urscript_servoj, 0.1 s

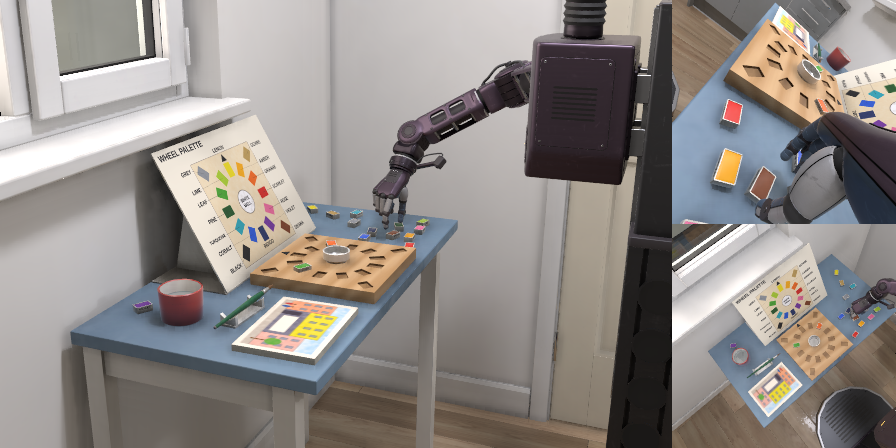R joints 66 62 -97 75 129 -49 -86, 463 -298 41, 0 0 -100, 27 96 0, 28, tips 13 11 105, 13 67 105, 5 36 63, -8 34 56, -18 33 50. Torso joints 630. Base. Camera -98 1393 623, 36 -88 -31, -92 -38 -1
servoj([1.1550, 1.0901, -1.6851, 1.3138, 2.2570, -0.8515, -1.4981])
rq_move(166)
set_thumb([0.013, 0.011, 0.105])
set_index([0.013, 0.067, 0.105])
set_middle([0.005, 0.036, 0.063])
set_ring([-0.008, 0.034, 0.056])
set_little([-0.018, 0.033, 0.050])
set_torso([0.630])
set_base([0.000, 0.000, 0.0000])

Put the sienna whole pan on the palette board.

servoj([1.1249, 1.0646, -1.6879, 1.2730, 2.2803, -0.8360, -1.5380])
rq_move(165)
set_middle([0.005, 0.036, 0.062])
set_little([-0.017, 0.032, 0.050])
set_base([0.000, 0.000, 0.0001])
